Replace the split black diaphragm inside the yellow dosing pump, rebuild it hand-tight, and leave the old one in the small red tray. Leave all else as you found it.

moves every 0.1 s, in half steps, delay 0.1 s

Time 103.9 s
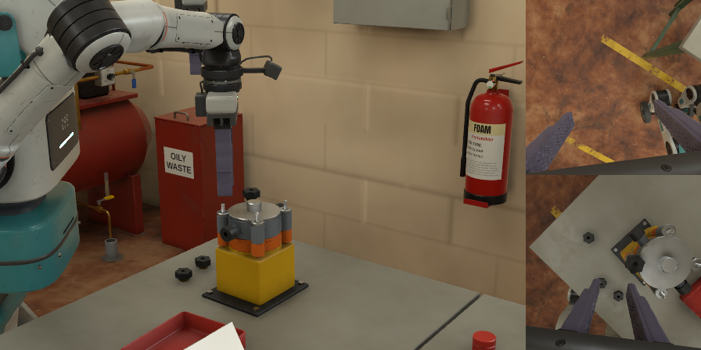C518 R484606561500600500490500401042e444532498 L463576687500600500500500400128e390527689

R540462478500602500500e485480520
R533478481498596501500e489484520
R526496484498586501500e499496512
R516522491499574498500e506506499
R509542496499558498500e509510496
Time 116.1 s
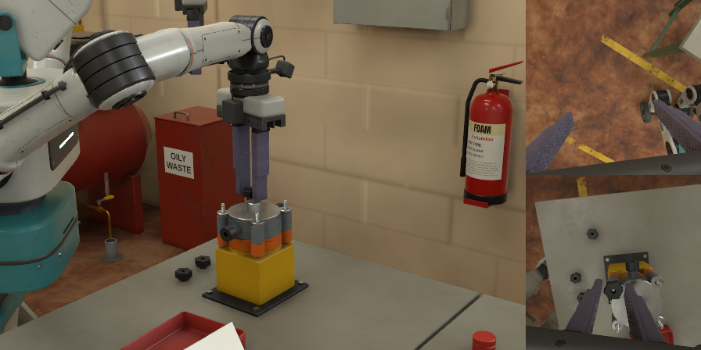C518 R494608556500600500550500414036e452543494 L463576687500600500500500400128e390527689

R500500500500614500500
R500500500500614500500
R500500500500614500500
R500500500500614500500
R500500500498614501500e480470520
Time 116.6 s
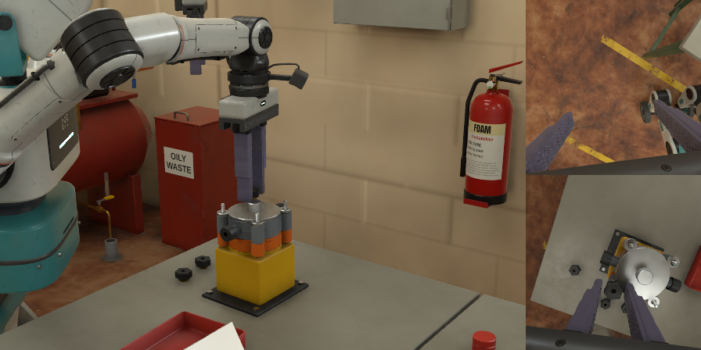C518 R494608556500600500447500415036e448537496 L463576687500600500500500400128e390527689

R500498500500614500500
R500498500500614500500
R500500500500606500464
R500500500500566500500
R500500500500524500500
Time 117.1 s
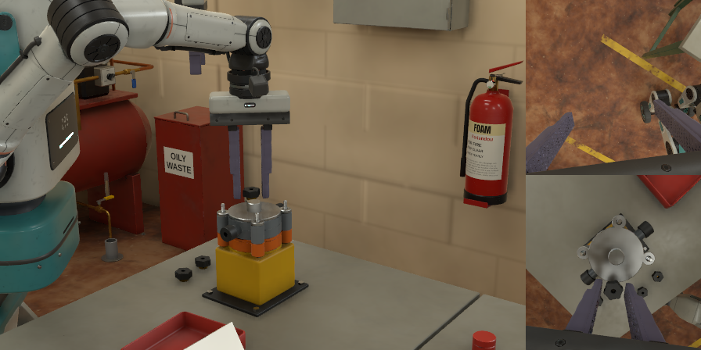C518 R494608556500600500400500506036e443529502 L463576687500600500500500400128e390527689

hold
hold
hold
R500500500500490500500
R500500500500450500500
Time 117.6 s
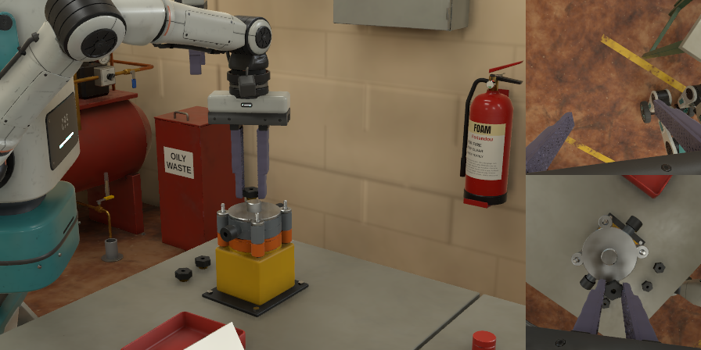C518 R494608555500600500401500515026e442529502 L463576687500600500500500400128e390527689

R500500500500408500500
R500500500500390500500
R500500500500386500500e515524485
R500500500500386500500
R500500500500386500500
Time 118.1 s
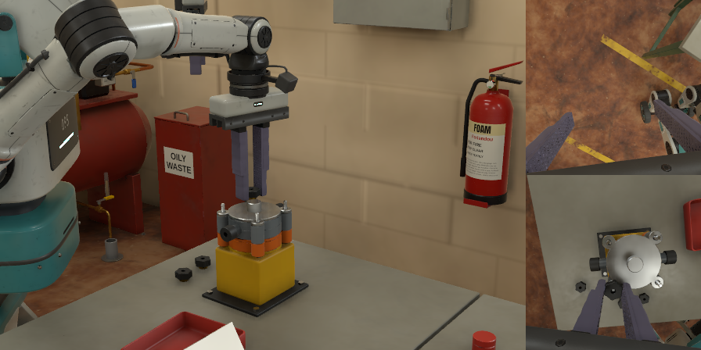C518 R494608555500600500427500432026e446534498 L463576687500600500500500400128e390527689

R500500500500386500500
R500500500500386500500
R500500500500386500500e511520491
R500500500500386500500
R500500500500386500500
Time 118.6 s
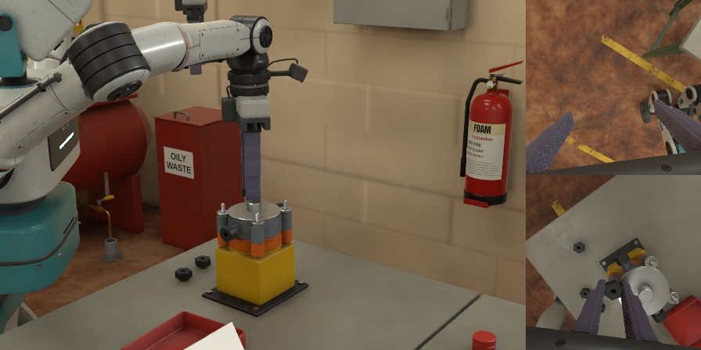C518 R494608555500600500526500403026e450541494 L463576687500600500500500400128e390527689

R500500500500386500500
R500500500500384500500
R500500500500384500500e508518494
R500500500500386500500
R500500500500386500500
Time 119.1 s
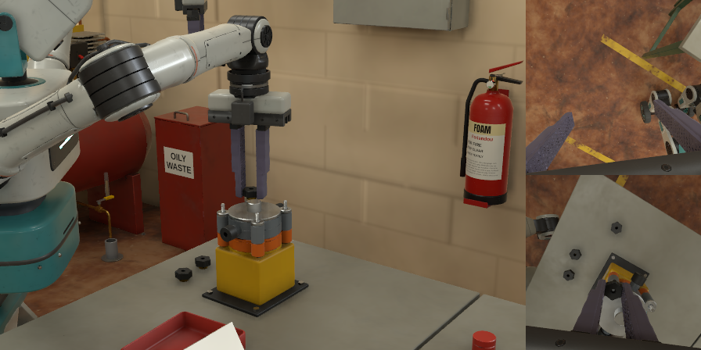C518 R494608555500600500598500479026e454547493 L463576687500600500500500400128e390527689

R500500500500386500500
R500500500500386500500e507518497
R500500500500386500500
R500500500500386500500
R500500500500386500500e506514499
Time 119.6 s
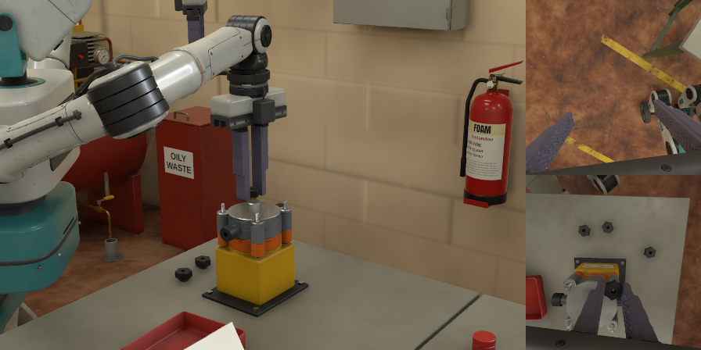C518 R494608555500600500564500577026e456553492 L463576687500600500500500400128e390527689

R500500500500384500500
R500500500500384500500
R500498500500394500510
R500500500500434500500
hold
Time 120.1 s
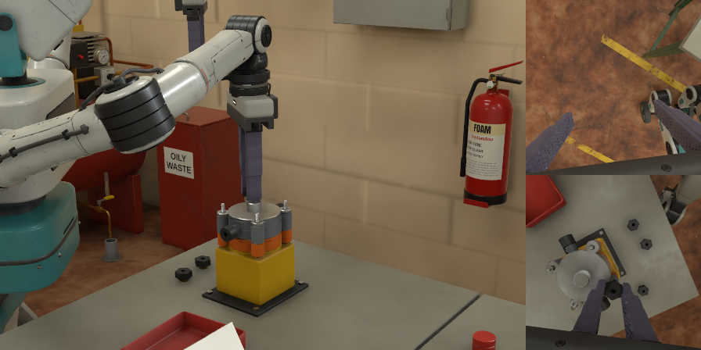C518 R494608555500600500468500595026e458558491 L463576687500600500500500400128e390527689

hold
hold
hold
R500500500500548500500e496486502
R500500500500596500500
R499498503500612500500
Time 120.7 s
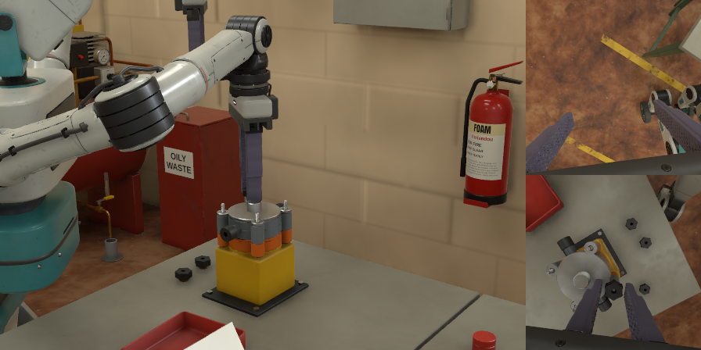C518 R494608555500600500489500599036e458557491 L463576687500600500500500400128e390527689

R500500500500614500500
R500500500500616500500e492482501
R500498500500614500500
R500500500500614500500
R500500500502614499500e489478500
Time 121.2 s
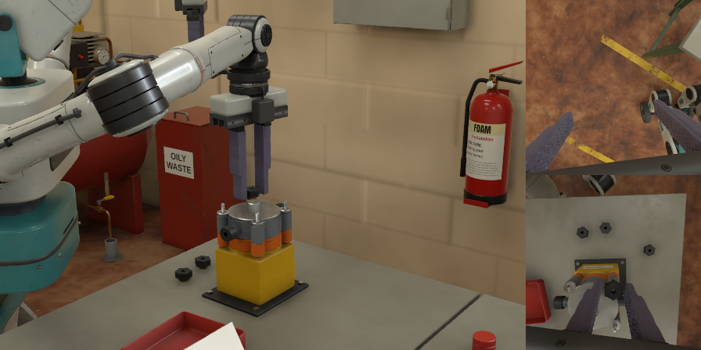C518 R494608556500600499583500556036e456552492 L463576687500600500500500400128e390527689

R500500500502614499500
R500498500500614500500
R500500500500614500500
R500500500500614500500e488476503
R500500500500614500500
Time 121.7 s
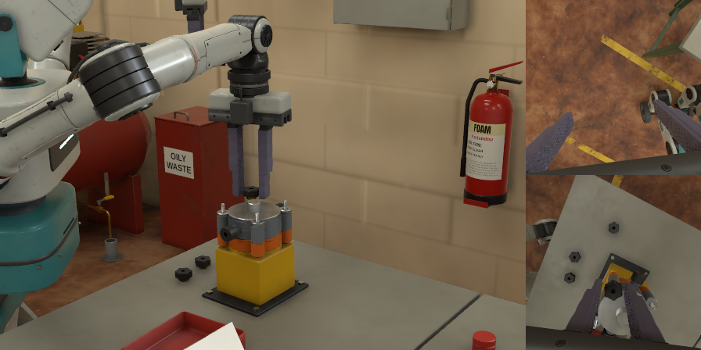C518 R494608556500600500588500453036e454547493 L463576687500600500500500400128e390527689

R500500500500614500500
R500500500500614500500
R500500500499616498500e484474509
R498500501500616500500
R500500500500614500500
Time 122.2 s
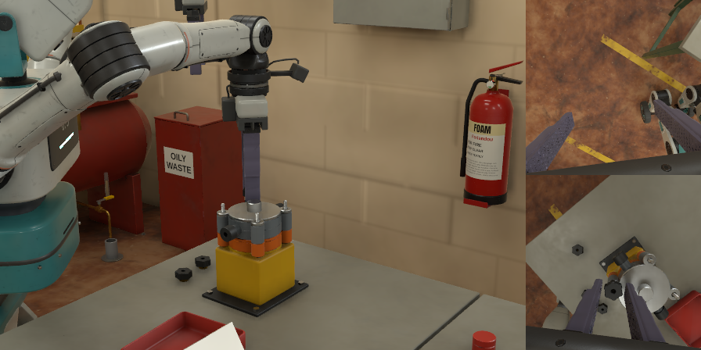C518 R494608556500600500498500400036e450541495 L463576687500600500500500400128e390527689

R502500499500614500500e484472514
R500500500500614500500
R498498501500614500500
R500500500500614500500
R500500500500614500500
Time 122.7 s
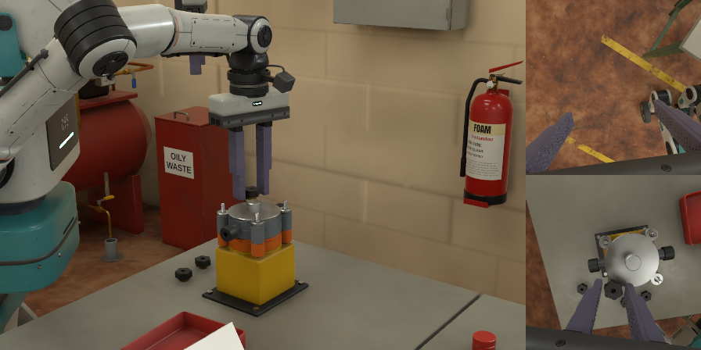C518 R494608556500600500410500456036e446534498 L463576687500600500500500400128e390527689

R500500500500606500464
R500500500500566500500
hold
R500500500
hold
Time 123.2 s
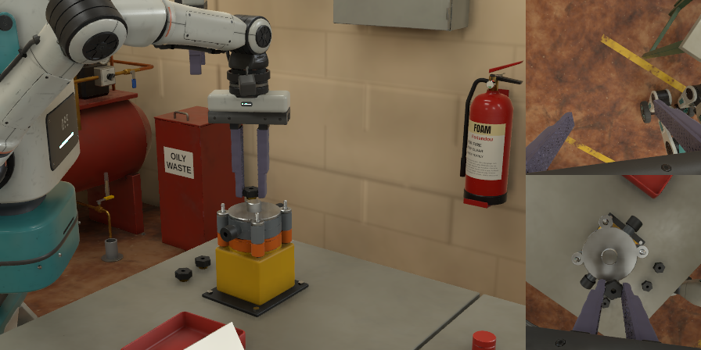C518 R494608556500600500401500516026e443529501 L463576687500600500500500400128e390527689

hold
R500500500500492500500
R500500500500452500500e505506496
R500500500500408500500
R500500500500390500500
R500500500500386500500
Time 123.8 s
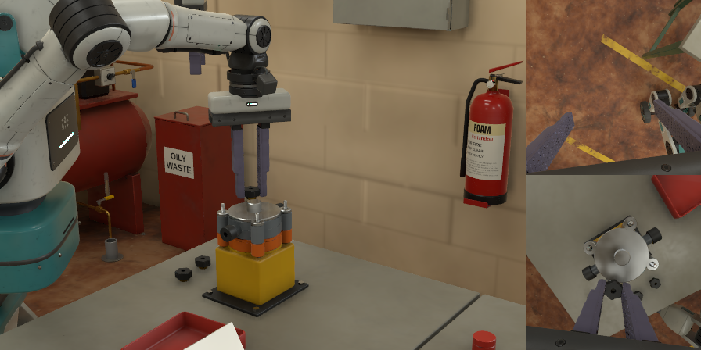C518 R494608556500600500405500469026e444531500 L463576687500600500500500400128e390527689

R500500500500386500500
R500500500500386500500
R500500500500386500500e513522490
R500500500500386500500
R500500500500386500500
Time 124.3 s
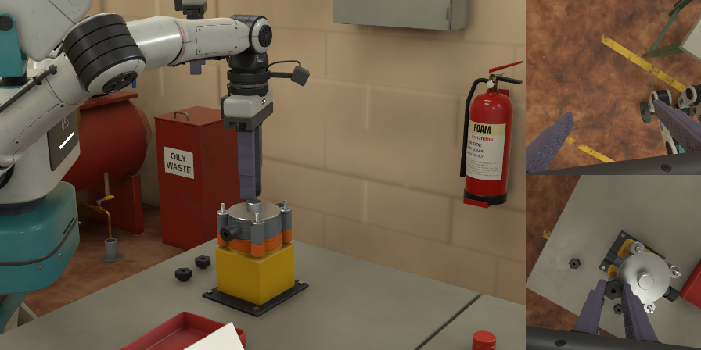C518 R494608556500600500483500401026e449539495 L463576687500600500500500400128e390527689

R500500500500386500500
R500500500500386500500
R501500502500384500500e511518495
R501500502500384500500
R501500502500386500500
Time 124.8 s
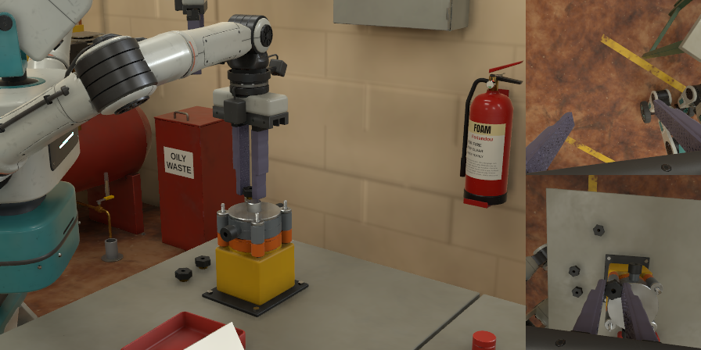C518 R494608555500600500580500440026e453545493 L463576687500600500500500400128e390527689

R501500502500386500500
R501500502502386499500e507518495
R501500502502386499500
R501500502500386500500
R499500503500384500500
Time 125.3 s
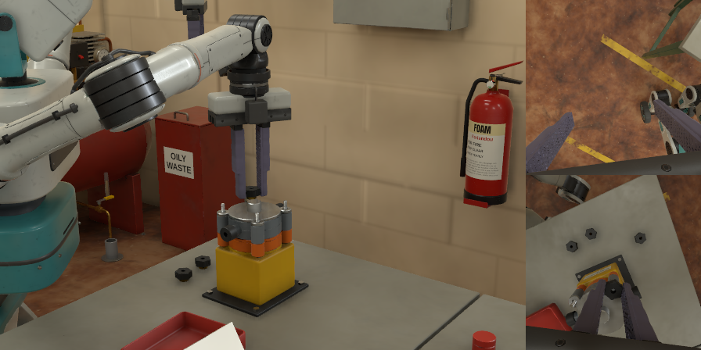C518 R494608555500600500591500542026e455551492 L463576687500600500500500400128e390527689

R499500503500384500500e505514498
R498500501500386500500
R498500501501386502500
R498500501501384502500
R498500501500392500510
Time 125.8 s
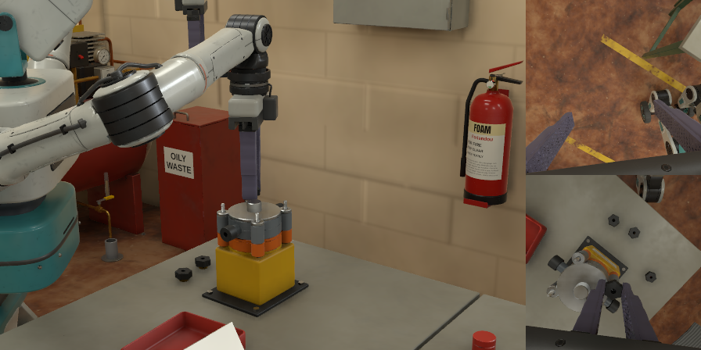C518 R494608555500600500504500600026e457556492 L463576687500600500500500400128e390527689

R498500501500434500500
hold
hold
R500500500500500500500
hold
hold
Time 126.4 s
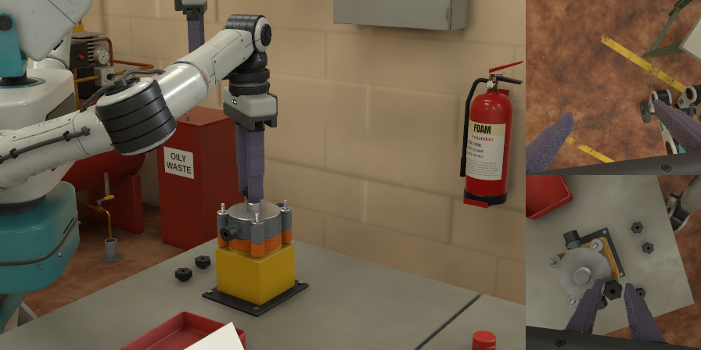C518 R494608556500600500464500593036e458558492 L463576687500600500500500400128e390527689

hold
R500500500500548500500e496486500
R500500500500598500500
R500498500500614500500
R500500500500614500500
R500500500500614500500e491482500
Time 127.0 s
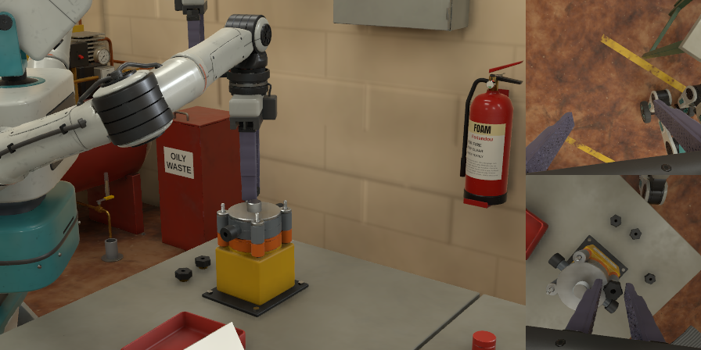C518 R494608556500600500521500598036e457555492 L463576687500600500500500400128e390527689

R500500500500614500500
R500500500502614499500
R500500500502614499500e492480501
R500500500500614500500
R500498500500614500500
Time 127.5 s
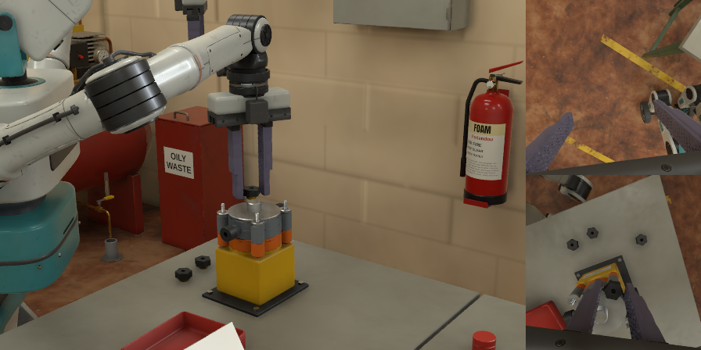C518 R494608555500600500596500526036e455550492 L463576687500600500500500400128e390527689

R500500500500614500500e488478503
R500500500500614500500
R500500500500614500500
R500500500500614500500
R500500500500614500500e485474506
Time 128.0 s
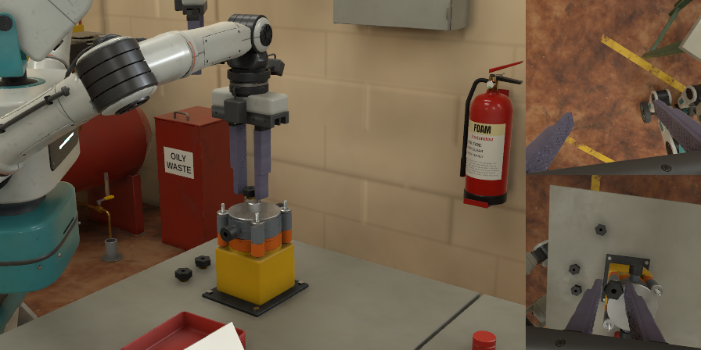C518 R494608556500600500568500427036e452545493 L463576687500600500500500400128e390527689

R500500500500614500500
R500498500500614500500
R500500500500616500500
R500500500499616498500
R500500500499614498500e481470517
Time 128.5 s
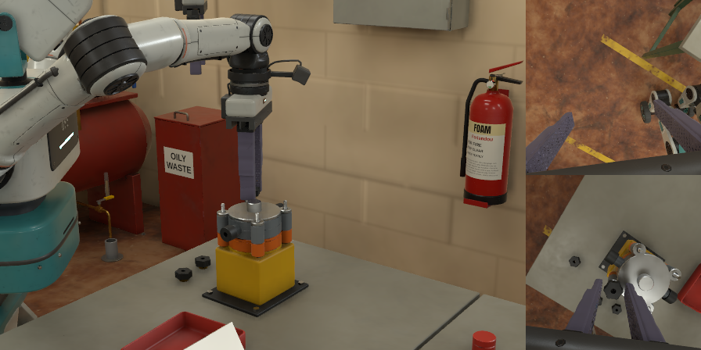C518 R494608555500600500466500406036e449539495 L463576687500600500500500400128e390527689

R500500500500614500500
R500500500500614500500
R500500500500614500500
R500500500500606500464
R500500500500566500500
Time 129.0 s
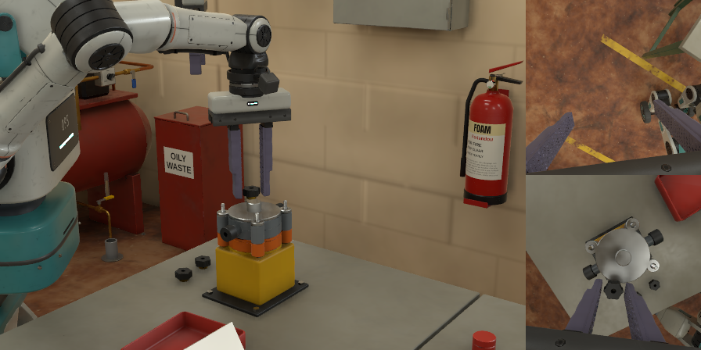C518 R494608556500600500401500487036e444531500 L463576687500600500500500400128e390527689

hold
hold
hold
hold
R500500500500492500500
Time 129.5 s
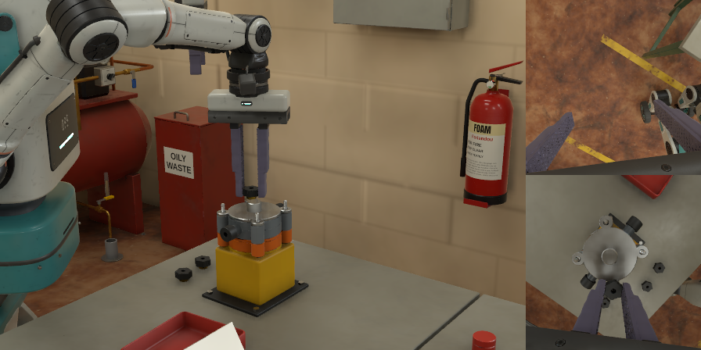C518 R494608556500600500401500516026e443530501 L463576687500600500500500400128e390527689

R500500500500452500500
R500500500500410500500e513516485
R500500500500392500500
R500500500500388500500
R500500500500388500500
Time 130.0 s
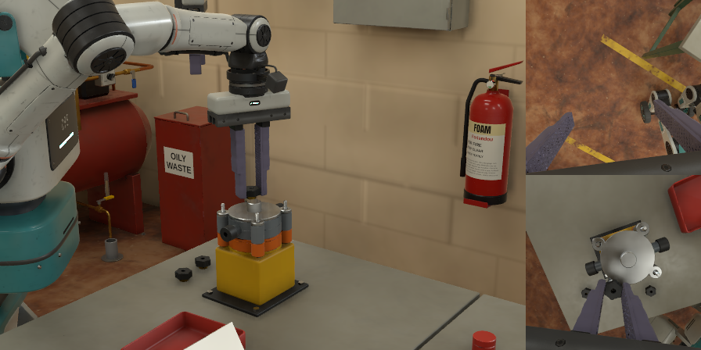C518 R494608556500600500413500451026e445533499 L463576687500600500500500400128e390527689

R500500500500388500500
R500500500500388500500
R500500500500388500500e512520492
R500500500500386500500
R500498500500386500500
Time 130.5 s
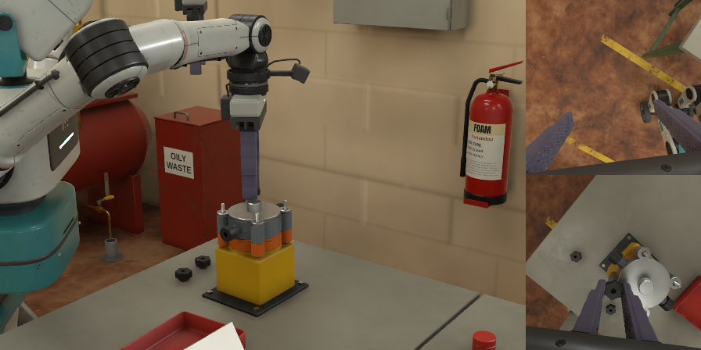C518 R494608555500600500502500400026e450540494 L463576687500600500500500400128e390527689

R500498500500388500500
R500498500500388500500
R501498502500388500500e510516498
R501498502500388500500
R501498502500388500500
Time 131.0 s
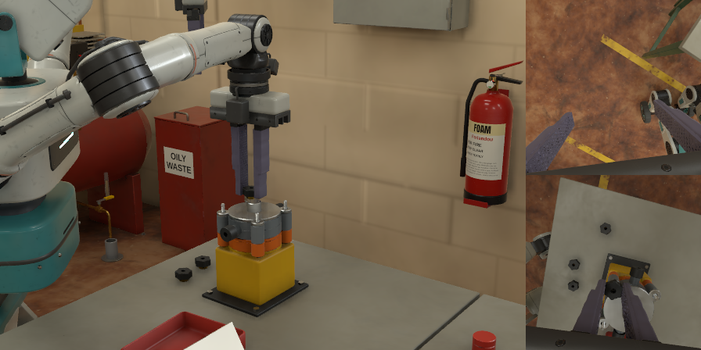C518 R494608555500600500589500454026e453546493 L463576687500600500500500400128e390527689

R501498502500388500500
R501498502500386500500
R501498502500386500500e505514498
R500498500500388500500
R498498501500388500500
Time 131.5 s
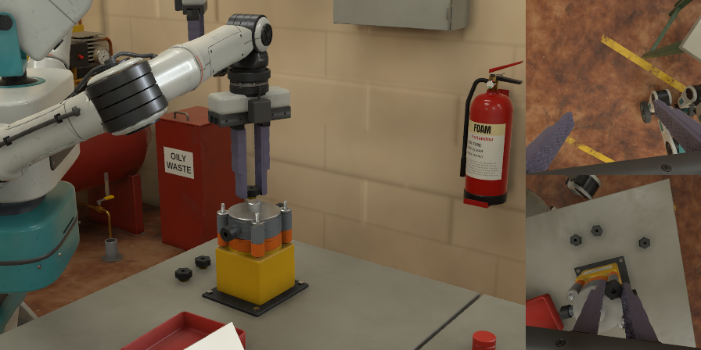C518 R494608555500600500583500556026e456552492 L463576687500600500500500400128e390527689

R498496501500388500500
R498494501500388500500
R498492501500386500500e503508503
R498490501500394500500e502504504
R500492500500436500500
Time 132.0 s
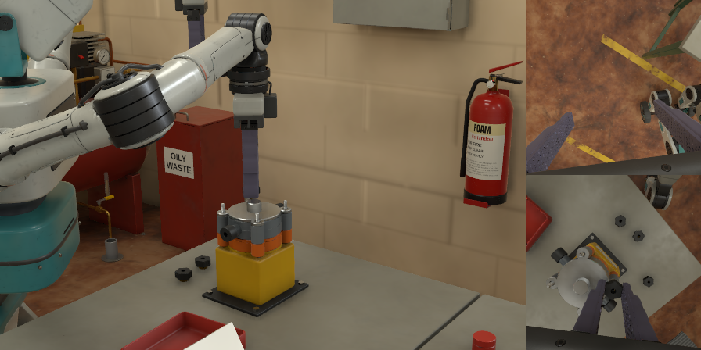C518 R494607556500600500491500600026e458556492 L463576687500600500500500400128e390527689

R500500500501478502500
hold
hold
R500486500500502500500
R499472503498508501500e491472509
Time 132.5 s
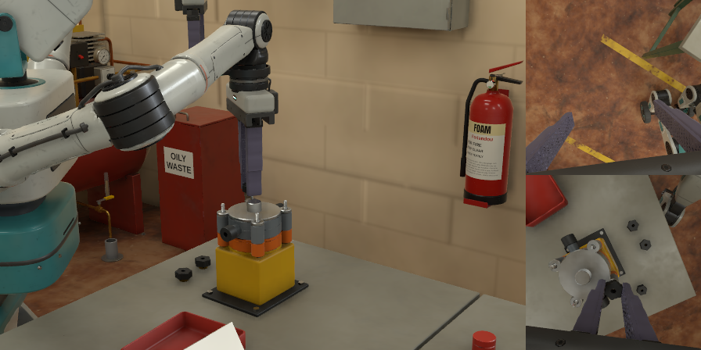C518 R494606556500600500473499596026e458557492 L463576687500600500500500400128e390527689

R497466508500528500500e486456513
R495474518499552498500
R490508531500572500500
R485544544500586500500
R480570553500596500500
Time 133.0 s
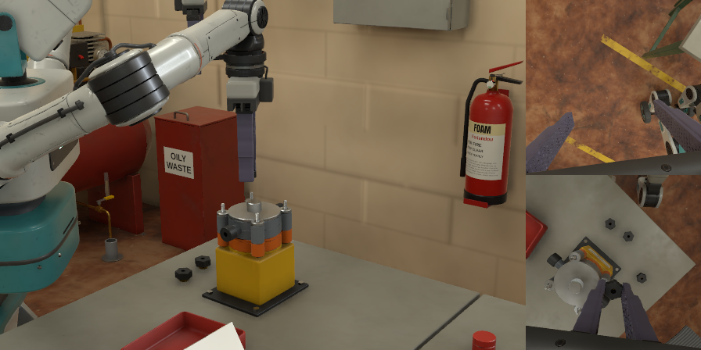C518 R492603561500600500517500598026e456550496 L463576687500600500500500400128e390527689

R479582557502600499500e511508530
R481590550502602499500e514518527
R485592540502602499500
R491598528502598499500
R494600520503590501500
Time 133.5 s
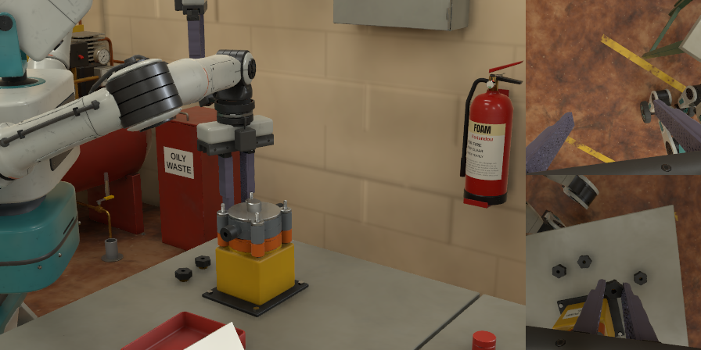C518 R487627574500600500590500543026e459554504 L463576687500600500500500400128e390527689

R496584511502574499500
R499564503500556500500
R500540500500532500500
R500522500
hold
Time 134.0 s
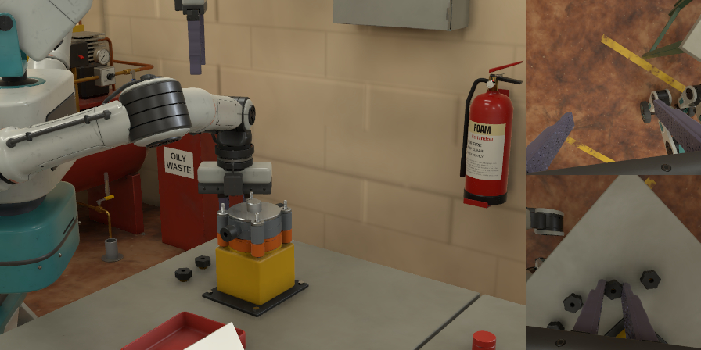C518 R487645576500600500600500492026e462560507 L463576687500600500500500400128e390527689

R499504498500500500516
hold
hold
hold
hold
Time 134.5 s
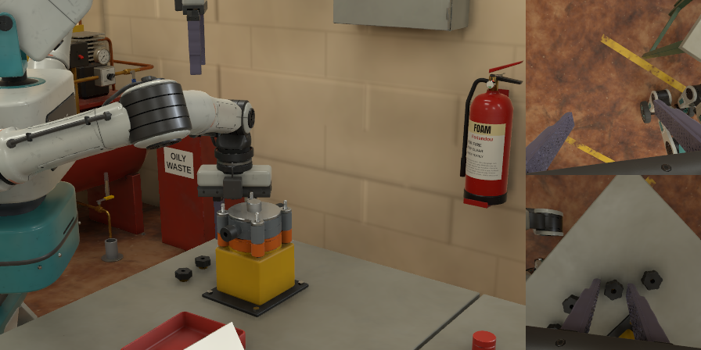C518 R486646576500600500600500492042e462561507 L463576687500600500500500400128e390527689

hold
R502482499
R502462499500500500516
R501436502500508500500
R500416500500518500533e483454501
R501402497500522500500
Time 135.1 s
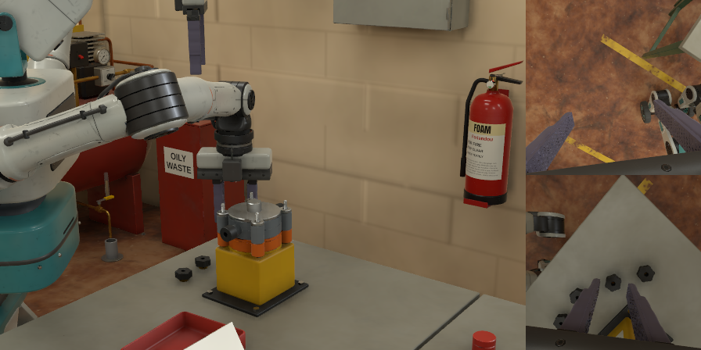C518 R487635576500600500599500488054e461557506 L463576687500600500500500400128e390527689

R500396491500526500528
R506400473500528500500
R512408453500530500511
R520426432500530500500
R524444415498528501500
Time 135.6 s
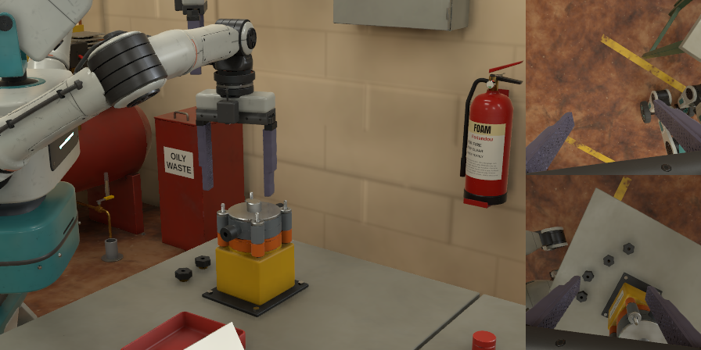C518 R489609568501600501593500462104e455545502 L463576687500600500500500400128e390527689

R524460406499526503500e473486444
R524472406500526500500
R520496426500524500500
R514522448498522501500
R508546473498514501500
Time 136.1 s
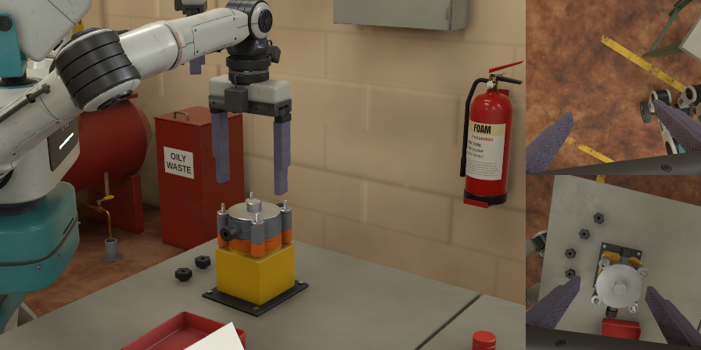C518 R495602545500600501581501441104e448542487 L463576687500600500500500400128e390527689

R502562490498506501500
R500568500
R501564502499500498500
R500554500
R500540500
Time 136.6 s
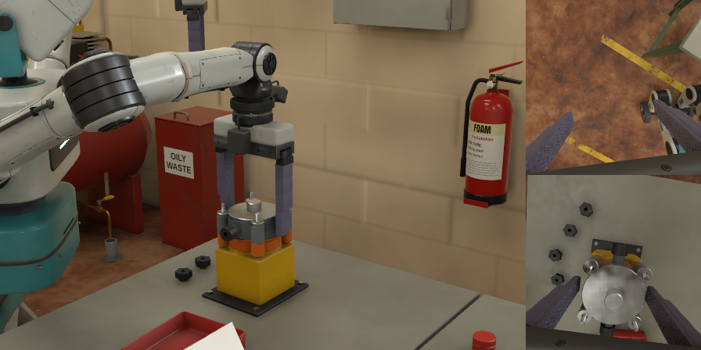C518 R495619543500600500578500437104e450549483 L463576687500600500500500400128e390527689

R500522500
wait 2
R500500500500500500460
R500500500500500500460
R500500500500500500460
hold
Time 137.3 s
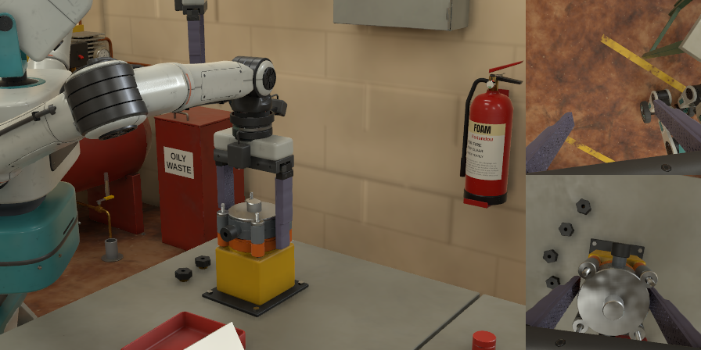C518 R495623543500600500578500437104e451551482 L463576687500600500500500400128e390527689

R500500500500500500460
R500500500500500500490
R500500500500500500490
R500500500500500500490
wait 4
R500484500
R500468500e493482505
R501448502e490476507
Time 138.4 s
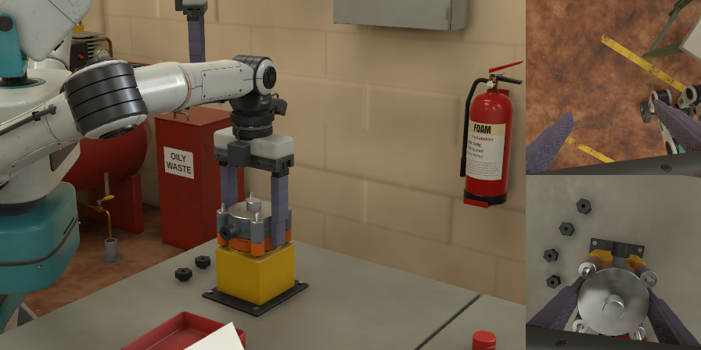C518 R495621543500600500578500437088e451551482 L463576687500600500500500400128e390527689

R501434502e490476507
R501434502e491478509
R500436500e491478509
R498440501e491478509
R502442499500500500500e491480510
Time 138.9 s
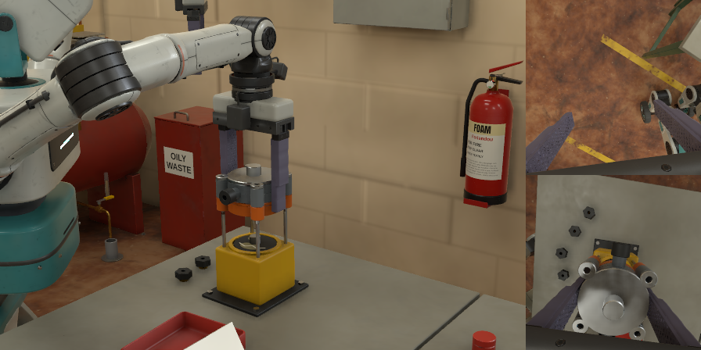C518 R495606543500600500578500437088e449545484 L463576687500600500500500400128e390527689

R508458488e494488507
R521474473e497498497
R540490452e502508490
R555500432e505516487
R564508421e506520489
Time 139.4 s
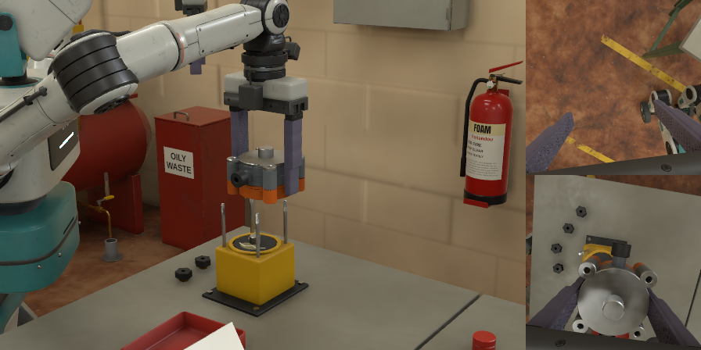C518 R502599535500600500578500437088e448543485 L463576687500600500500500400128e390527689

R564512421e510522493
R560528428e511526495
R552550435e512532492
R537574455e511538486
R520590476e509540481
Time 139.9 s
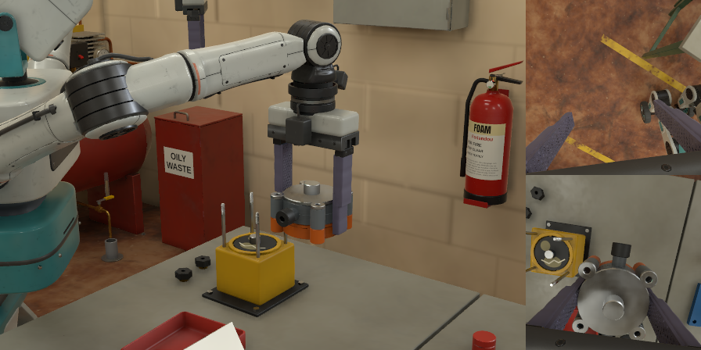C518 R518609515500600500577500437088e451551482 L463576687500600500500500400128e390527689

R507598490e507538482
R502598499e506538484
R499592503e508538488
R499582503e508534492
R498558501e505524496
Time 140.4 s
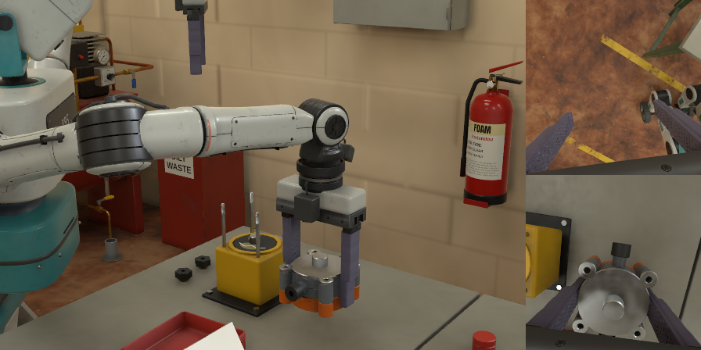C518 R520637513500600500578500437088e454562478 L463576687500600500500500400128e390527689

R498534501e504516498
R498516501e502506499
R498508501e499502498
R498502501e499502498
Re501498502
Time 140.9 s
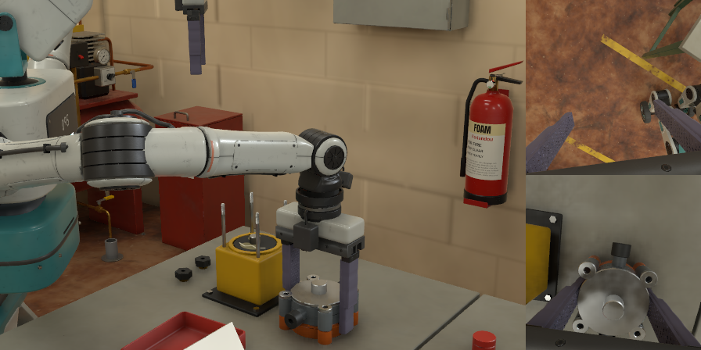C518 R519645513500600500577500437088e454566477 L463576687500600500500500400128e390527689

hold
hold
R500502500501500502516
hold
R500502500500500500500
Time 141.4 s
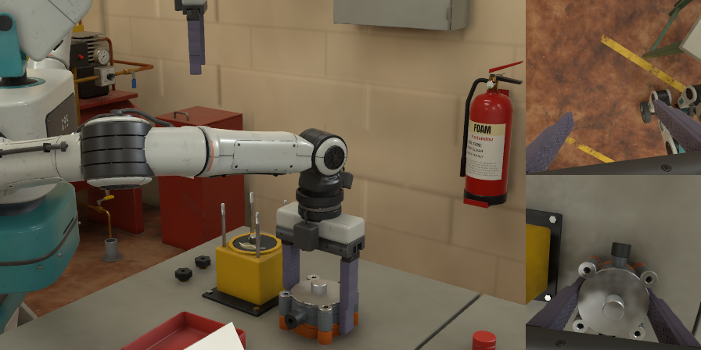C518 R519645513500600500577500437088e454566477 L463576687500600500500500400128e390527689

hold
hold
hold
hold
hold
R500484500
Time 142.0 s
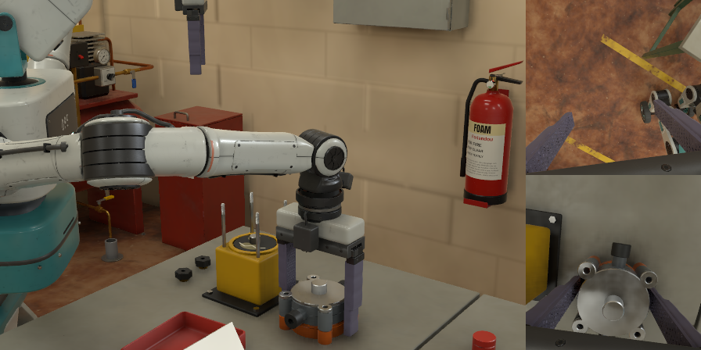C518 R519645513500600500577500437104e454566477 L463576687500600500500500400128e390527689

R500466500
R500448500
R500438500500500500494
R498432501
R495432504500500500462
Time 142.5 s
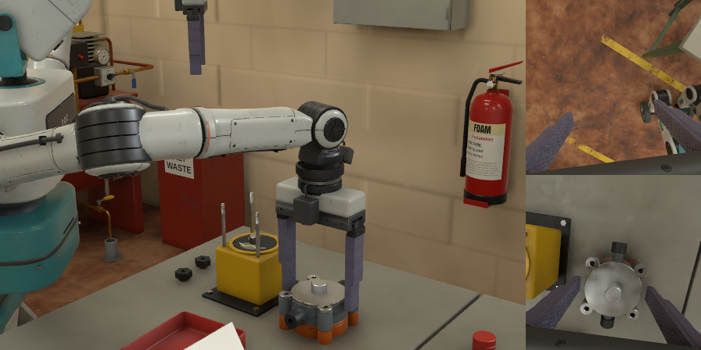C518 R519633513500600500577500437104e453562478 L463576687500600500500500400128e390527689

R485428520
R469428538501500502460
R453436556
R443446569e487460510
R439450575e488458516
